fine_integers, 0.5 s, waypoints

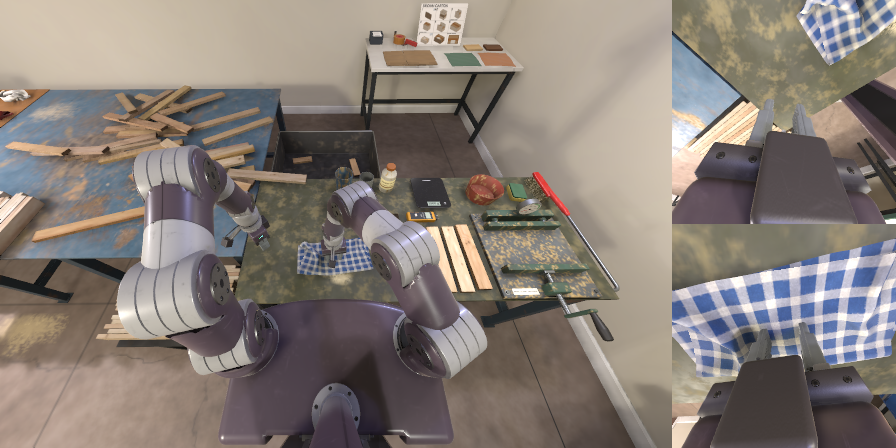R 408 9 812, 0 -1 -100, 14 -99 1, 41. L 385 261 986, 1 1 -100, -76 -65 -1, 30. Base. Head 0 57. Camera 13 2 1689, 54 0 -84, 0 -100 0
40838,936,81201,31272,2199,-38,4134,38537,26150,98612,-28487,13040,-99,2955,0,0,0,-3,9996

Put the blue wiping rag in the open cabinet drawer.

40835,915,80934,31283,2190,1,3339,38544,26146,98605,-28490,13041,-98,2955,-3,10,2,1,9996
